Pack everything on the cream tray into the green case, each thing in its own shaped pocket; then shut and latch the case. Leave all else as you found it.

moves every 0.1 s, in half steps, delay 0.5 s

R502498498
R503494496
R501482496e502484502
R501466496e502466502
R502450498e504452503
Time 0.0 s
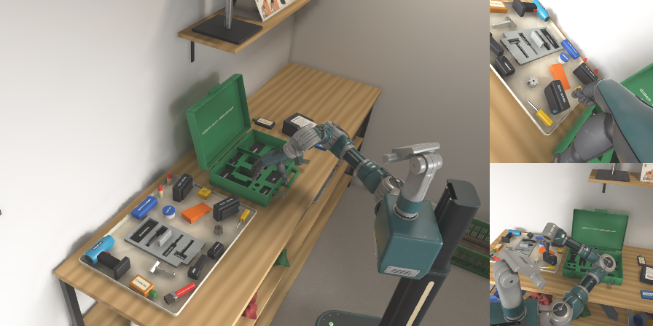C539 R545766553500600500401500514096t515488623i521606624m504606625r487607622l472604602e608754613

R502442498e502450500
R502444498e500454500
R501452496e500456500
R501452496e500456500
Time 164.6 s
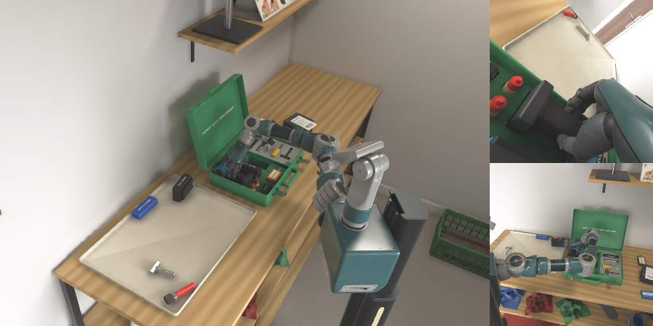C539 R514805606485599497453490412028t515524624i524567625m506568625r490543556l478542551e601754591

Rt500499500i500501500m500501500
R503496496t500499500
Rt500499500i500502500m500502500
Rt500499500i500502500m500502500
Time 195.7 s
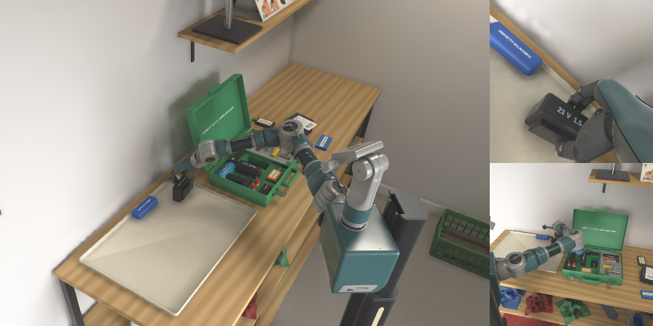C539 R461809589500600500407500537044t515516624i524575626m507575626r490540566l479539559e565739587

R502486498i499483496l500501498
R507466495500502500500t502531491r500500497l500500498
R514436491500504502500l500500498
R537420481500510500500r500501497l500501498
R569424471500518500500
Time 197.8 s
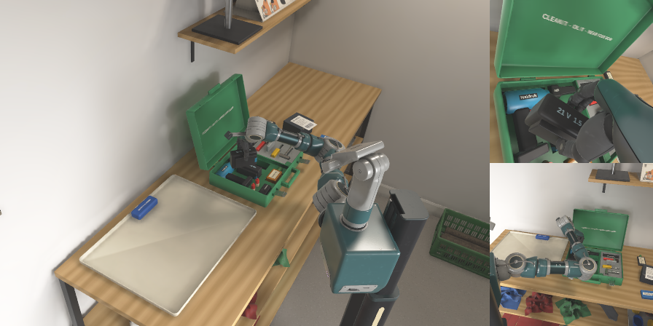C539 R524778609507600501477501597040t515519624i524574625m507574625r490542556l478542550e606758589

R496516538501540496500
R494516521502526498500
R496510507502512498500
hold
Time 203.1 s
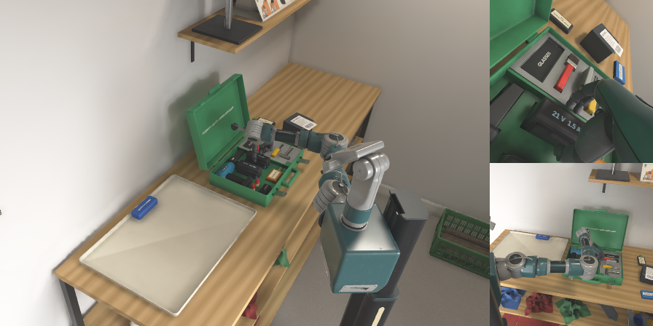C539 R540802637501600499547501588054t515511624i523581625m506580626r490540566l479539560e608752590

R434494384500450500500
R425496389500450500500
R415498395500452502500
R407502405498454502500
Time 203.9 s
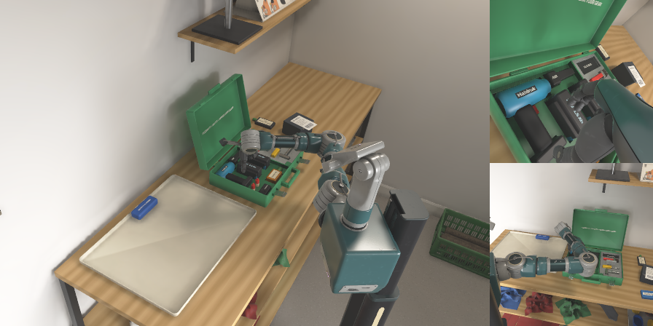C539 R520791603501600500497500600062t515508624i524586625m507586625r490540566l479539560e605750590

R383518445500460502500
R379518453500462502500e407480477
R378516459500464502500e406478471
R375514462501466504500
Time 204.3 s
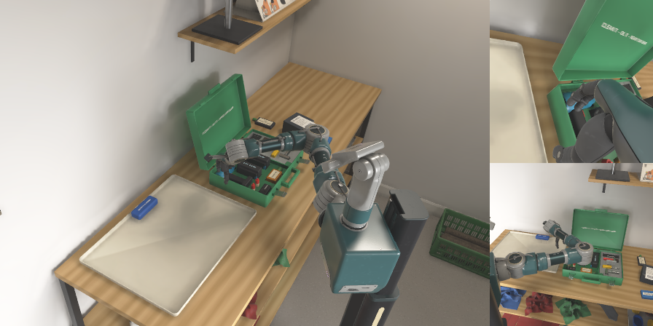C539 R499793586501600500465501594062t515508624i524586625m506586625r490540566l479539560e588745592

R375512464501466504500
R374512468500466502500
R375510472500468502500
R379512475501470504500e409504436
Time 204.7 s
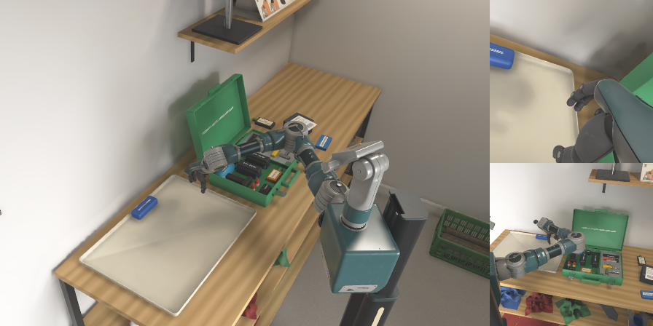C539 R474797575502600500440501580062t515508624i524586625m506586625r490540566l479539560e568741588

R390510478501472504500e416508434
R420506484501480504500e437512446
R451502492502488502500e461512461
R480500500
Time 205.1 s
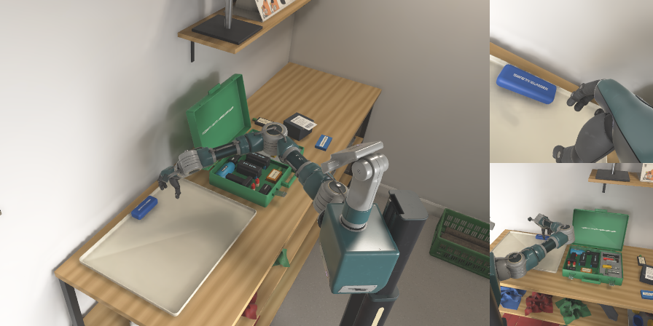C539 R448801567502600500423502563062t515508624i524586625m506586625r490540566l479539560e548738580

R494498501500498502500
hold
hold
R504506499
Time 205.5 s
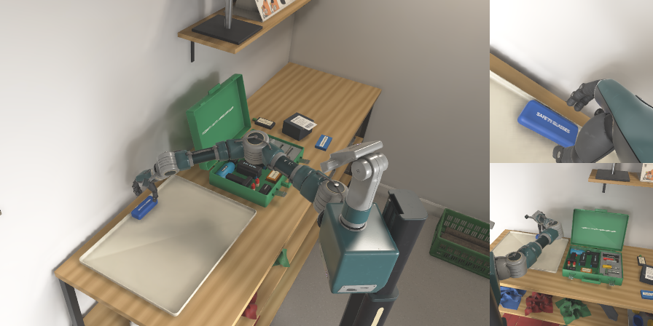C539 R428803562501600500413501549062t515508624i524586625m506586625r490540566l479539560e532740567

R504518499
R504534499
R502544498
R502544498
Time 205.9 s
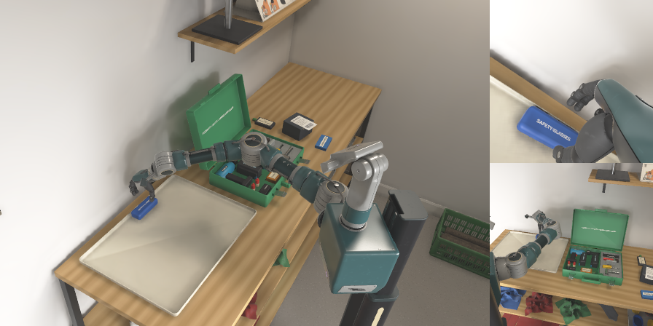C539 R426803563500600500412500547062t515508624i524586625m506586625r490540566l479539560e530740565

R502540498t500505501i500497500m500497500
R502528498t500507501i500495500m500495500
R503516496t500506500i500495500m500495500
Rt500504500i500495500m500495500
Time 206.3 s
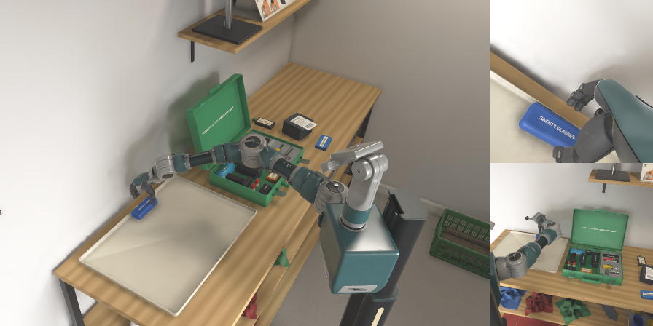C539 R426809563501600500412501547062t515508624i524586625m506586625r490540566l479539560e529742565

Rt500503500i500495500m500495500
Rt500503500i500495500m500495500
Rt500504500i500495500m500499500
Rt500504500i500500501
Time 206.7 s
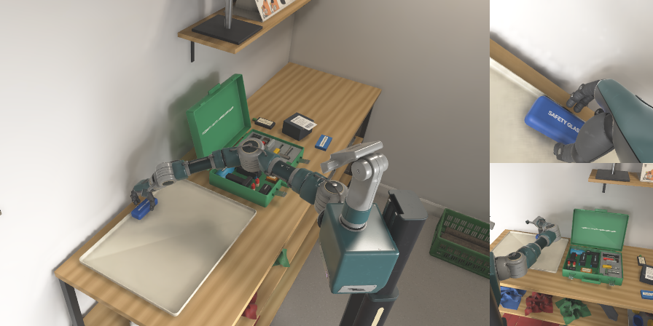C539 R426816563500600500412500547054t515513625i524582625m506582625r490540566l479539560e528746564

Rt500501500i500499500m500498499
Rt501510498i499494499m500493498r500500499l500500499
Rt502521495i499488497m499487496r500500497l500500497
Rt502527493i499485497m499484496l501500497
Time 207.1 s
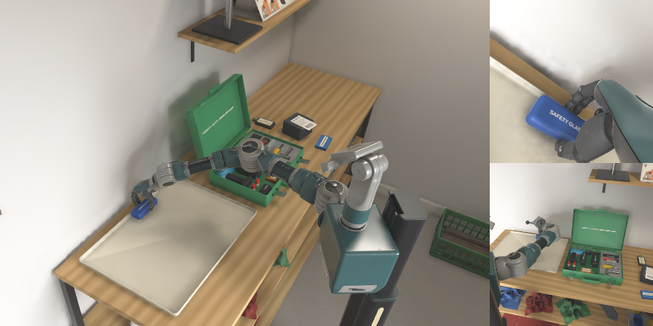C539 R426817563500600500412500547046t515517625i524577625m507579626r490540566l479539560e528746563

R505492497i499485497r500500497
R504482499t502526493i498483497m500485496r500500497l501501497
R502456498
R503432496t502527492r500500497l500500498
R505406495i499485497r500501497l500500498e507458506
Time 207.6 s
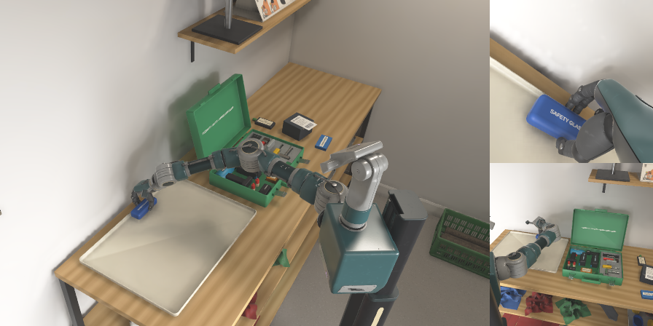C539 R426817563500600500412500547042t515521624i524577625m506578625r490540565l479539558e528746563

R512396492
R532406484
R555430470r500501498l500501499
R580462457
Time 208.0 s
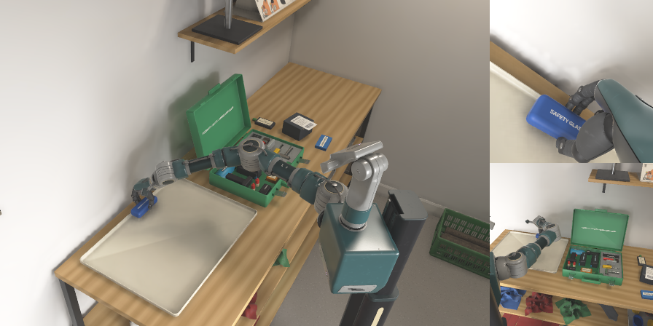C539 R426813563500600500412500548040t515520624i523575625m506576625r490540561l479540555e529745564

R597484446
R603498444r499501499l500501499e557498542
R595500446e547498532
R572500460
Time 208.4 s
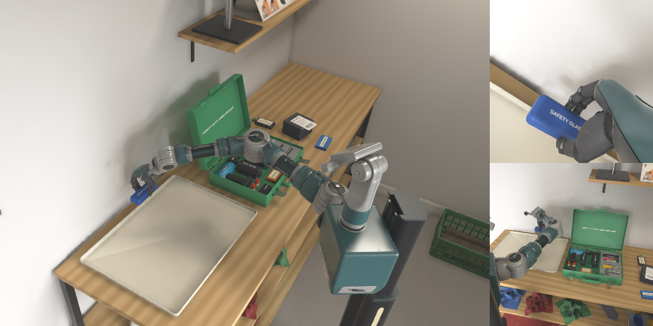C539 R428794561500600500412500547040t515520624i524575625m507576625r490541558l479540553e532737567

R546502473
R521500488
R507500493
hold
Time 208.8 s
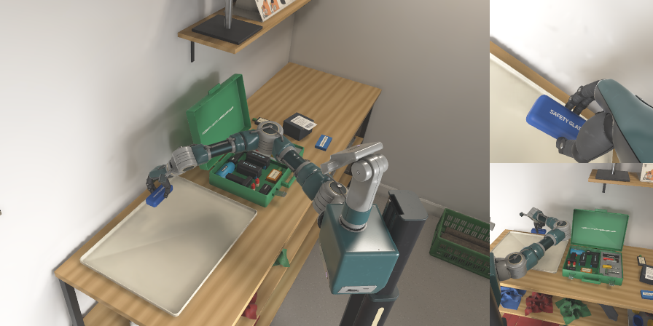C539 R446789552500600500412499548040t515520624i524575625m507576625r490541557l478541552e544735577

hold
hold
B497497499
R502498498 B490492497
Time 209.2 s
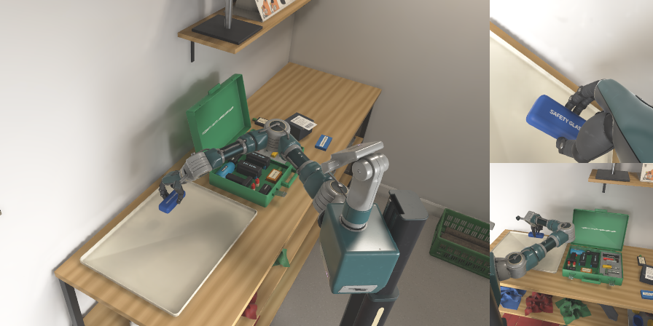C539 R457789546500600500412500548040t515520624i524575625m507576625r490542556l478541551e549735580

B482484495
B474478494
B467472492
B460467490
B456463489
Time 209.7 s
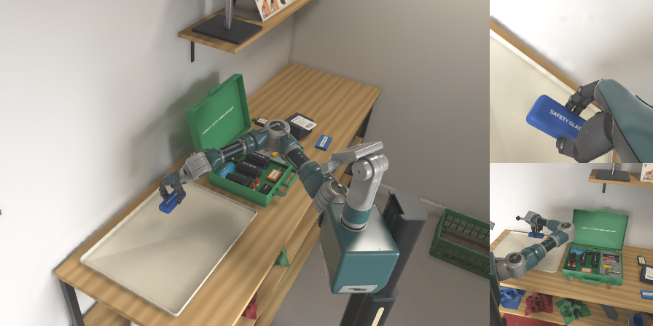C539 R457790547501600500412500548040t515520624i524575625m507576625r490542556l478541551e550735580

B452459488
B449457487
B446454486
B444454486
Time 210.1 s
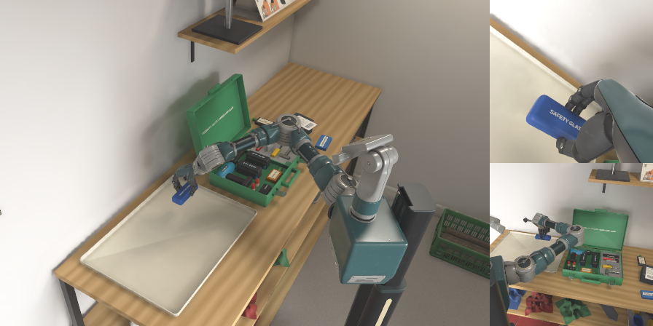C539 R470789561500600500413500549040t515520624i524575625m507576625r490542556l478541551e561735590

B444453486
B445454486
B448456487
B451459488
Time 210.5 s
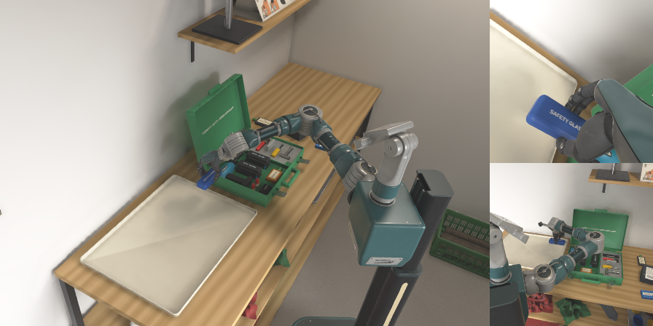C539 R492789584500600500415500552040t515520624i524575625m507576625r490542556l478541551e583735610

B455462489
B460466490
B466471491
B472477493
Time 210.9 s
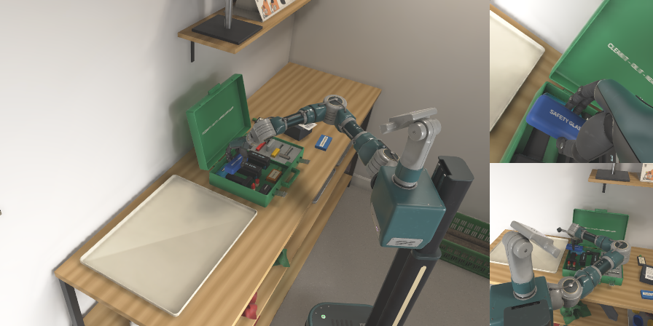C539 R519789609500600500417500556040t515520624i524575625m507576625r490542556l478541551e611735631

B480483495
B487489497
hold
hold
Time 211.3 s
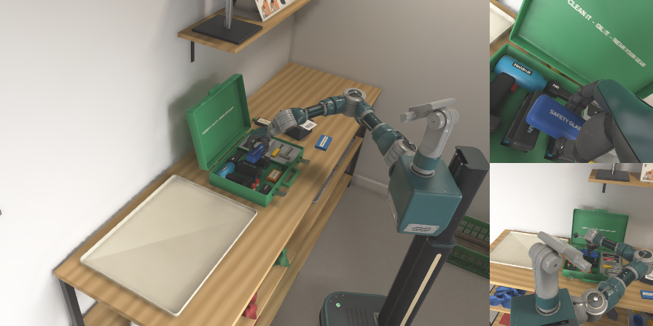C539 R540789629500600500419500558040t515520624i524575625m507576625r490542556l478541551e634735648

hold
hold
hold
hold
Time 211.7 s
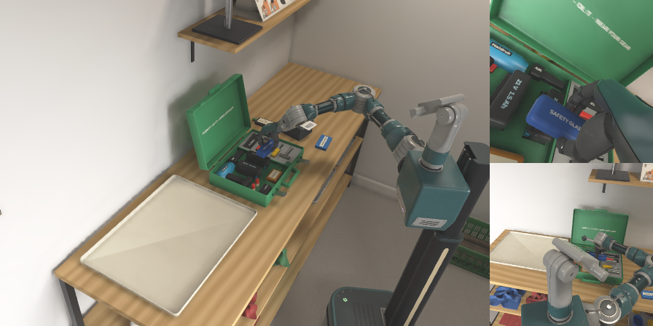C539 R549789637500600500420500559040t515520624i524575625m507576625r490542556l478541551e645735656

hold
hold
hold
R498496512502498502500
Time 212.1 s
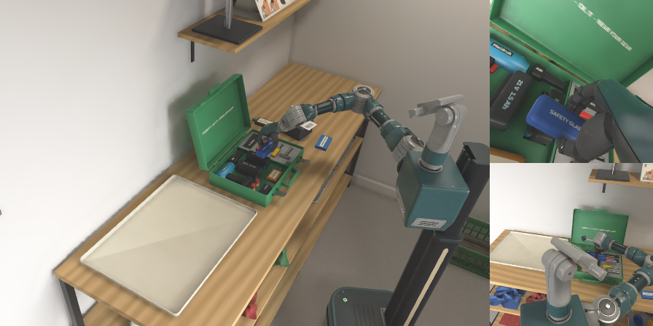C539 R549790636501600500420500559040t515520624i524575625m507576625r490542556l478541551e645735657

R490494531504496503500
R480490559505494505500
R469490583504490509500
R461494602506488511500
R460500608508488512500
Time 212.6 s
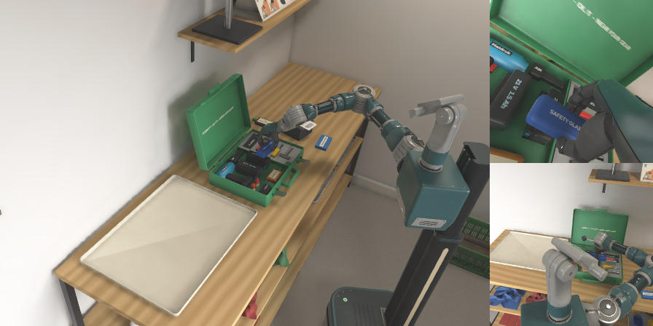C539 R549789636500600500420500559040t515520624i524575625m507576625r490542556l478541551e646735657

R461506600508490512500e495504497
R468514585508490512500
R478514557
R490514529503496505500
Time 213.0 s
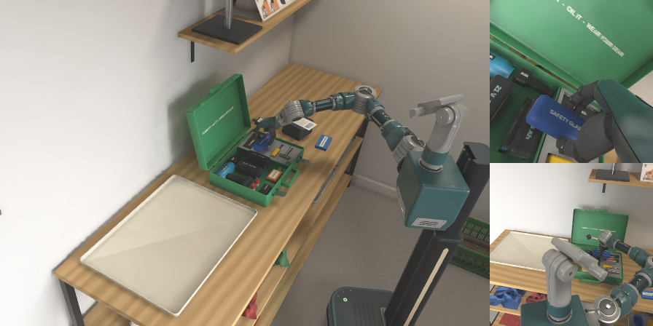C539 R544788648497600502417496556040t515520624i524575625m507576625r490542556l478541551e647736658

R498506508
R502500500
hold
hold
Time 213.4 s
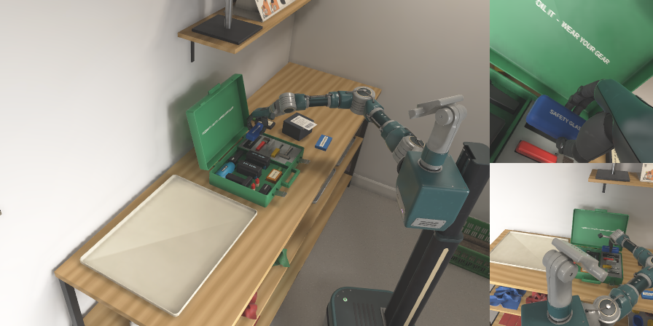C539 R536790669489599506413487548040t515520624i524575625m507576625r490542556l478541551e646737657

R501502496500502502500
R503506496
R503518496
R503530496
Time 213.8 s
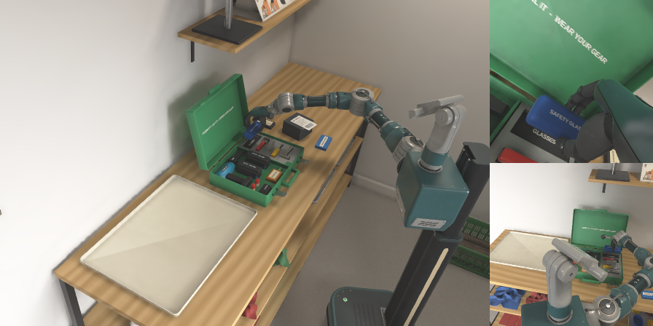C539 R534792673487599507413485547040t515520624i524575625m507576625r490542556l478541551e646738657

R503540496
R503540496
R502534498
R503524496
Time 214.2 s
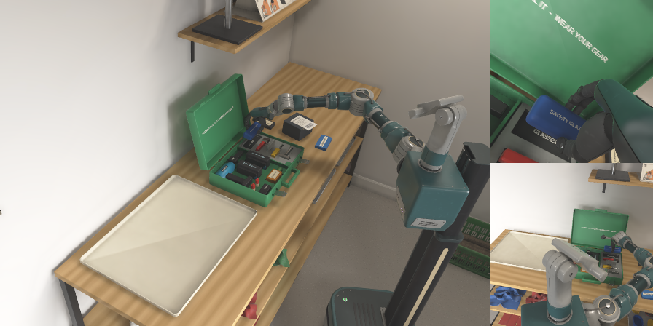C539 R534793673486599507413485548040t515520624i524575625m507576625r490542556l478541551e646739657

R503514496
R503506496t502521495i499488498m500490498r500501500
R502502498t500507499i500496500m500497500
Rt500499500i500501500m500501500r500499500
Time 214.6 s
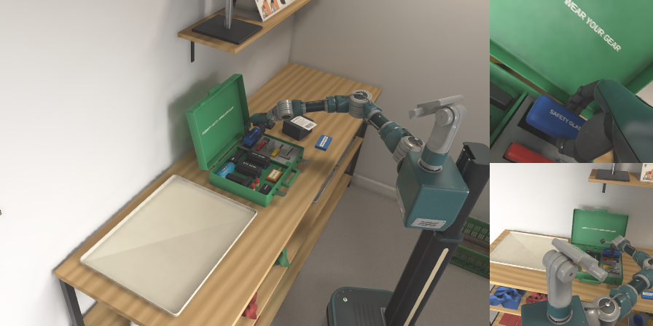C539 R534801673486599507413485547040t515520624i524575625m507576625r490542556l478541551e645741657

Rt500499500i500501500r500499500
Rt500499500i500502500m500502500
Rt500498500i500502500m500502500
Rt500493500i500505500m500505500r500500501l500499501
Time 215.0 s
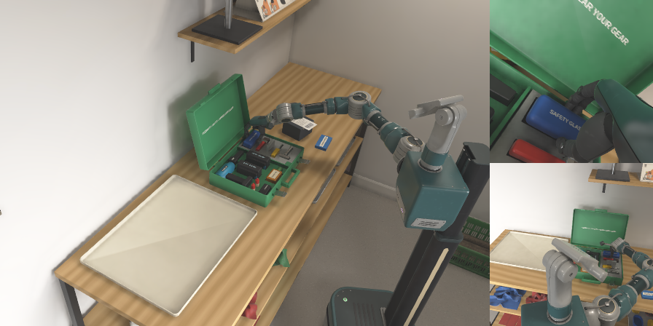C539 R534804673486599507413485547041t515520624i524575626m507576625r490542556l478541551e645742657

Rt500494500r500498503l501498503
Rt500497500r500499505l501498505
Ri499500500m500499500
Rr500500503
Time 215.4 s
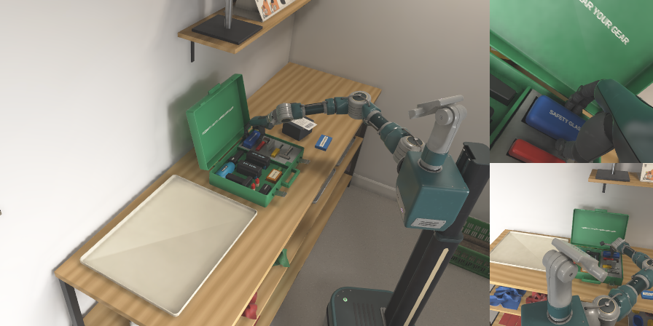C539 R534805673486599507413485547045t515518624i524578626m507578626r490542556l478541551e645742657

Rr500500502l500500502
Rr500500502
Rr500500502l500500502
Rr500500502
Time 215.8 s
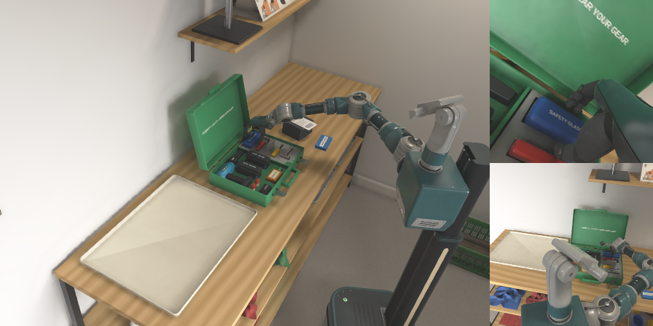C539 R534805673486599507413485547055t515512624i524582626m507583625r490540560l479539555e645742657

Rr500500502l500500502
R503492496r500500502
R503484496
R505464497500500502500l501500500
R505442497501500504500t500502500i500498500m500499500e509484504
R502410500507500514500t500505500m500498500e519478508
R497386504512500521500t500501500m500499500
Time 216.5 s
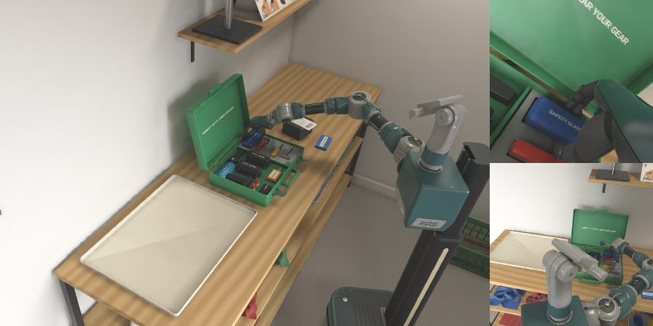C539 R534805673486599507413485547054t515512624i523581626m507581625r490540565l478539559e645742657

R492374509517500528500
R487370512518500532500
R481368514519500535500
R476370516519500535500
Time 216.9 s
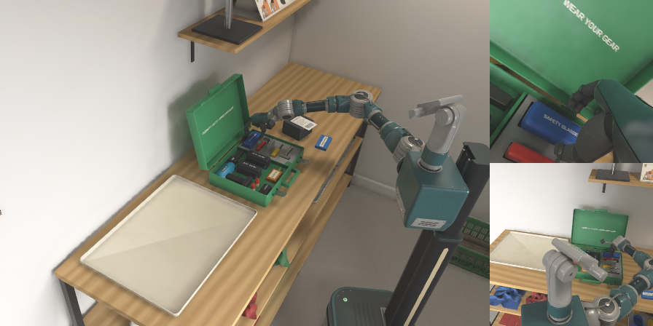C539 R535798673485599507414483548053t515513624i523581626m507581625r490540566l479539560e646740657

R467376520519500535500e493482494
R458384528517500534500
R442400535516500530500
R435426538514500523500
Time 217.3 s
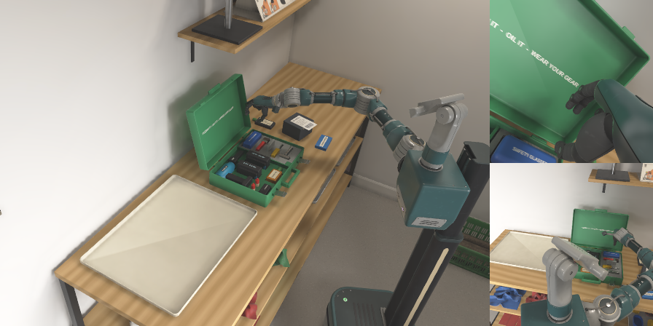C539 R532773675467593517419463545050t515514624i523580626m507580626r490540566l479539559e652737659

R443456531511500517500
R459480522506500509500
R482494511
hold
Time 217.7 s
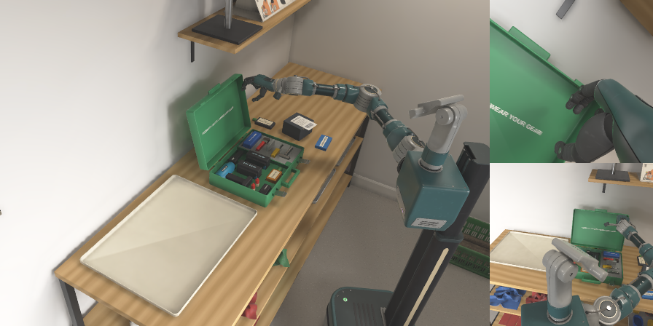C539 R524747681446579529431439538051t515514624i523580626m507580626r490540566l479539559e651734658

hold
hold
R498508498
R496516499
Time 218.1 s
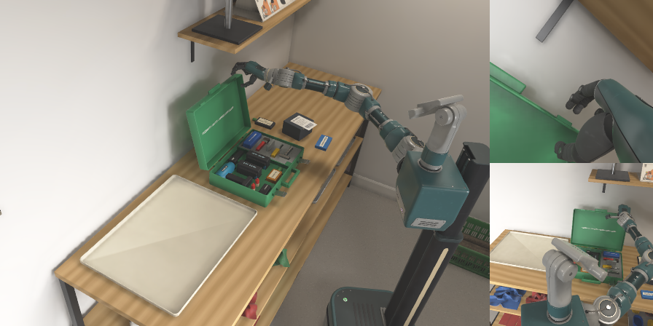C539 R512736688437570534438429533051t515514624i523580626m507580626r490540566l479539559e640732654

R496526499
R498530498
R505528495
R514518493
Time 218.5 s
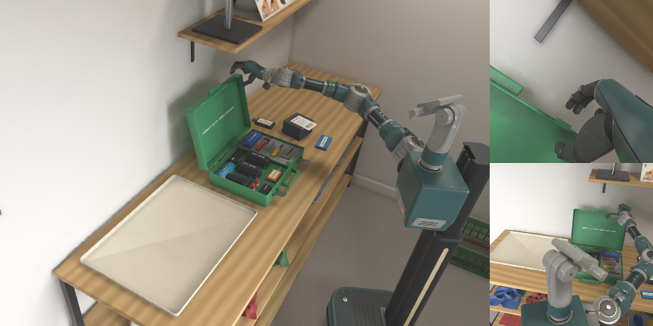C539 R511736688437570534439428533051t515514624i523580626m507580626r490540566l479539559e639732653

R528504485
R539494477
R555488470m499497499
R567488463i500496499m499496499e560504525
